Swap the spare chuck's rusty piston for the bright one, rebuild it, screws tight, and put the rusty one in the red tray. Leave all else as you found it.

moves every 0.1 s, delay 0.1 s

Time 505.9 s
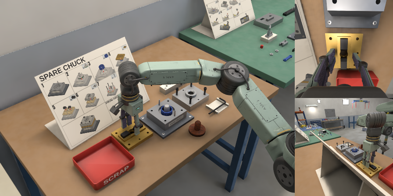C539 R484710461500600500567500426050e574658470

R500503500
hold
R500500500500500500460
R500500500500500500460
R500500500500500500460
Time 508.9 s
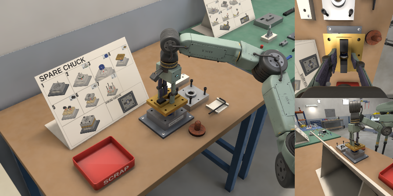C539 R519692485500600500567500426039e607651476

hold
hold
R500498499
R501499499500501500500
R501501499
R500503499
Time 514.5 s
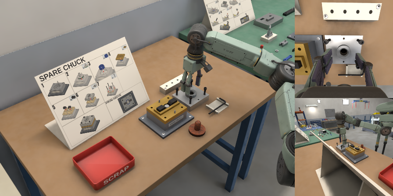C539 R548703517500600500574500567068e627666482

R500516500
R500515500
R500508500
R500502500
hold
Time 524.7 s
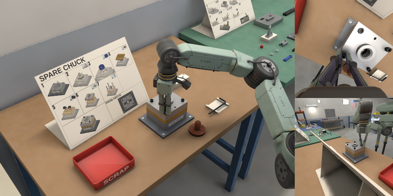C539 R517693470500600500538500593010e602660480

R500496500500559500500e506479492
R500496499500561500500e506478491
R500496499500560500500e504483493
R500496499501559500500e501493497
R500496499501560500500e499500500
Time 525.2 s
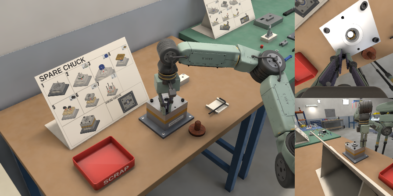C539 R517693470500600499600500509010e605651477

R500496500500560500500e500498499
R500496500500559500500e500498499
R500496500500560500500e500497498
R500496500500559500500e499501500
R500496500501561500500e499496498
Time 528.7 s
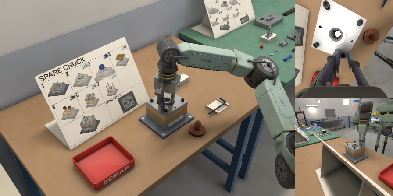C539 R517692470500600500595500469021e602660480

R500500501500440500500e501498499
R500500500500441500500
R500499500500441500500e500500500
R499500500500440500500e500499500
R500500500500440500500
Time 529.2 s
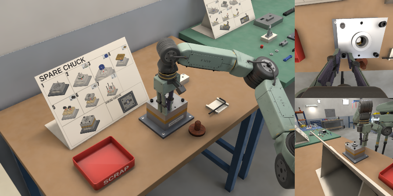C539 R517692470500600500569500572021e602660480

R500500500500453500500
R500501500500477500500
R500500500500494500500
hold
hold
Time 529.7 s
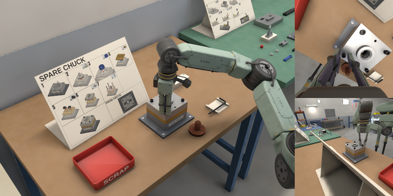C539 R517692470500600500522500597021e601663481

R500500500500500500479
hold
hold
hold
hold
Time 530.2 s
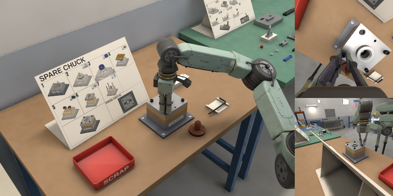C539 R517692470500600500522500597011e601662481

hold
hold
hold
R499500500500514500500
R499500500500537500500
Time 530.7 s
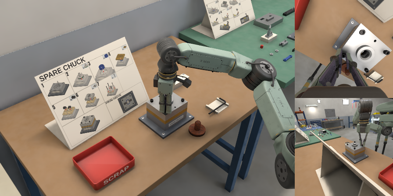C539 R517692470500600500524500597010e601663481

R500500500500554500500
R500500500500559500500e506481493
R499500500500561499500
R499500500500561499500
R499500500501560500500
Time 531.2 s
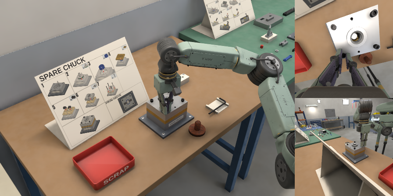C539 R517692470500600499595500530010e604655478

R499500500501558500500e502493497
R499500500500559500500e500498499
R499500500500560500500e499501501
R499500500500560500500e499502501
R499500500500559500500e499501500
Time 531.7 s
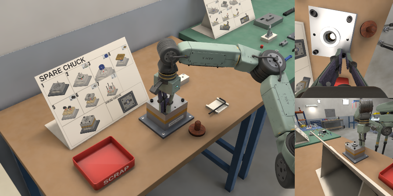C539 R517692470500600500569500428009e605651476

R499500500500559500500e499500500
R500500501500560500500e500499500
R500500501500560500500e500499500
R500501501500560500500e500499499
R500501500500561500500e499503501
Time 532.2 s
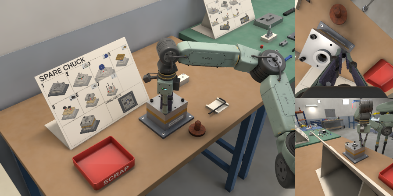C539 R517692470500600500466500406009e605651476

R500501500500560500500e500499500
R500501500500559500500e500501501
R500501500500559500500e501500500
R500501500500560500500e500502501
R500501500500559500500e501499499
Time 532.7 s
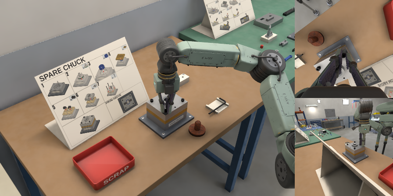C539 R517692470500600500400500490009e605651476

R500501500500546500511e501498499
R500500500500522500500
R500501500500506500500
hold
R500500500500486500500
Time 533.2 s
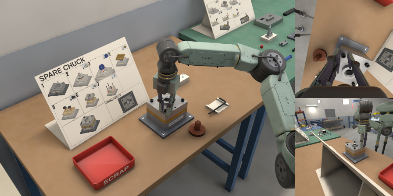C539 R517693470500600500410500543021e605650476

R500499499500462500500
R500500499500446500500e494521509
R500500500500441500500
R500501500500440500500
R500500500500440500500e497510503
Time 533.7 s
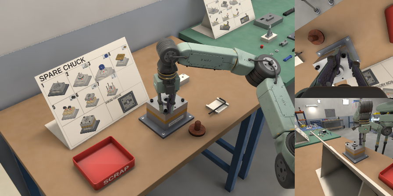C539 R517692470500600500407500464021e603657479

R500500500500441500500e499503501
R500500500500440500500e499503501
R500500499500440500500e501497499
R500500500500440500500
R501499500500441500500e501499500
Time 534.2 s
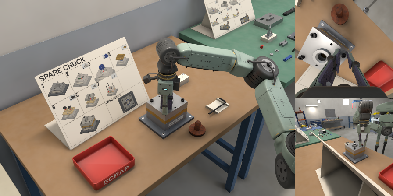C539 R517693470500600500492500400021e602660480

R500500500499441500500e501500500
R500500500500440500500e502496499
R500500501500439500500e501500500
R501500501500440500500e501500500
R500501500500440500500e501501500
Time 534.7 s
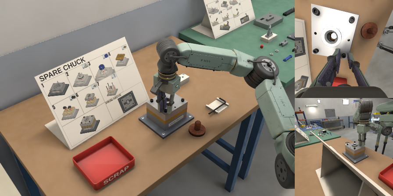C539 R517692470500600500586500450021e602659480

R500500500500441500500e500502501
R500500500500440500500e501499500
R500500500500440500500
R500500500500441500500e500499499
R499500500499441500500e500498499
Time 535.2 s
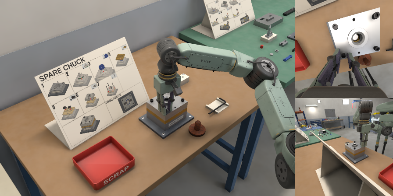C539 R517693470500600500583500555021e602660480

R500500501500441500500
R500500501500455500500
R500501500500477500500
R499500500500494500500
hold
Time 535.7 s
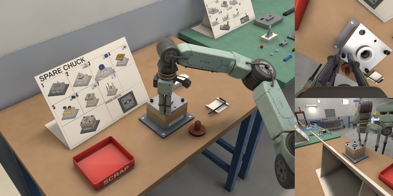C539 R517693470500600500523500597021e601663481

R500500500500500500500
hold
R500500500500500500479
R500500500
hold
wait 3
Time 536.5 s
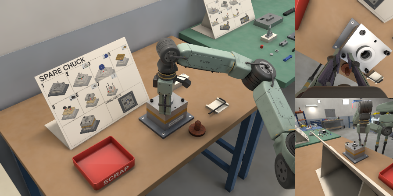C539 R517693470500600500523500597018e601663481

hold
hold
hold
hold
R500500500500513500500
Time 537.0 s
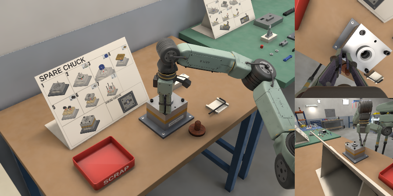C539 R517693470500600500523500597009e601663481

R500500500500537500500
R501500499500554500500
R500500499501558500500
R500500499500559500500
R500500499500559500500
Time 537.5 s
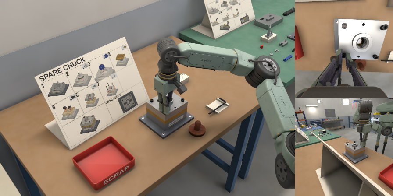C539 R517692470500600500580500560008e603658479

R500500499500560500500
R500500499500560500500e502490496
R500500500500560500500
R500500500500560500500e500500500
R499500500500560500500
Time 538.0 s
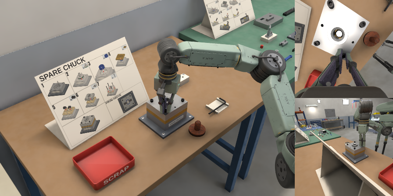C539 R517693470500600500589500455008e605650476

R499500500500559500500e499501500
R499500500500560500500e499502501
R499500500500560500500e499504502
R500500500500560500500e500498499
R500500500500560500500e500500500
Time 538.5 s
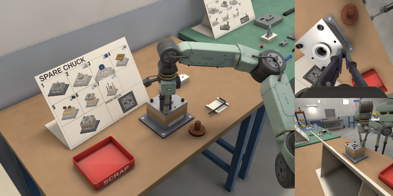C539 R517693470500600500499500400008e605651477

R500500501500560500500e500503501
R500500501500559500500e500501500
R500500501500560500500e500500500
R500500500500560500500e501499500
R500500500500560500500e501499500
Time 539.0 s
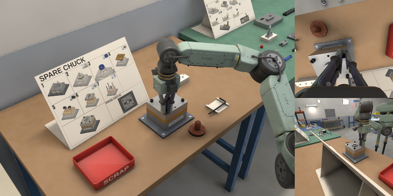C539 R517693470500600500409500458008e605651476

R500500500500560500500e501498499
R501500500500546500512
R501500500500522500500
R500500500500506500500
hold
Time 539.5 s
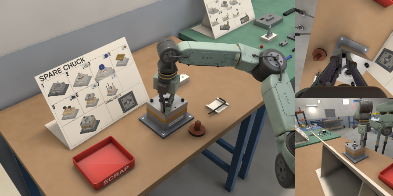C539 R517693470500600500409500542012e605649476

R500500500
hold
R500500500500486500500
R500500500500463500500
R500500500500447500500
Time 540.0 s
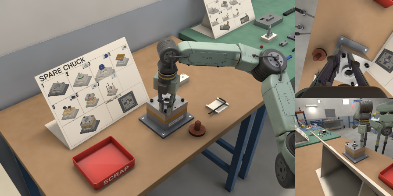C539 R517693470500600500406500535021e605650476

R500501500500441500500
R500501499500441500500e493520508
R500500499500439500500
R500500500500440500500e498507502
R500500500500440500500
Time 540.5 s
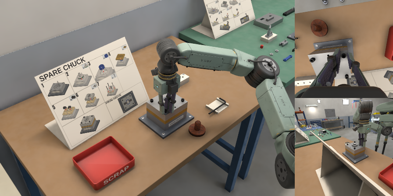C539 R517693470500600500424500435021e602660480

R500500500500440500500e500500500
R500500500500441500500e502496499
R501500500500440500500
R501500500500440500500e501500500
R500501500500439500500e501497499
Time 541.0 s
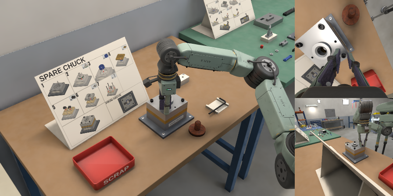C539 R517693470500600500524500403020e602660480

R500500500500440500500e502496499
R500499500500441500500
R500500501500440500500e501499500
R500500501500440500500
R500500500500440500500e501498499
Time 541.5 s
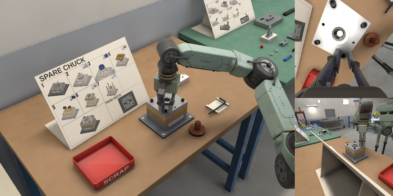C539 R517693470500600500598500480021e602660480

R500500500500440500500e501498499
R500500500500440500500e500500500
R500500500500440500500e500500500
R499500500500440500500
R500500501500453500500
